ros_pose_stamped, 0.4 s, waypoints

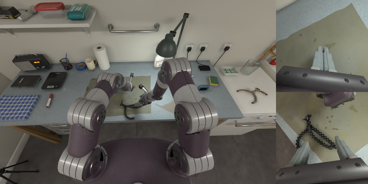R 459 -24 115, 30 48 -82, 84 -54 -1, 70. L 637 45 89, 68 -9 -73, -46 -82 -33, 5. Camera 17 -3 846, 58 -2 -81, -3 -100 0
right_pose: {position: {x: 0.4589, y: -0.0244, z: 0.1146}, orientation: {x: -0.839, y: -0.456, z: -0.258, w: 0.146}}
right_gripper: {position: 0.0700}
left_pose: {position: {x: 0.6374, y: 0.0453, z: 0.0890}, orientation: {x: -0.884, y: 0.290, z: -0.361, w: 0.069}}
left_gripper: {position: 0.0045}

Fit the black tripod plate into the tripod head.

right_pose: {position: {x: 0.4590, y: -0.0204, z: 0.1139}, orientation: {x: -0.839, y: -0.456, z: -0.259, w: 0.145}}
left_pose: {position: {x: 0.5990, y: 0.0906, z: 0.0931}, orientation: {x: -0.820, y: 0.358, z: -0.414, w: 0.169}}
left_gripper: {position: 0.0000}
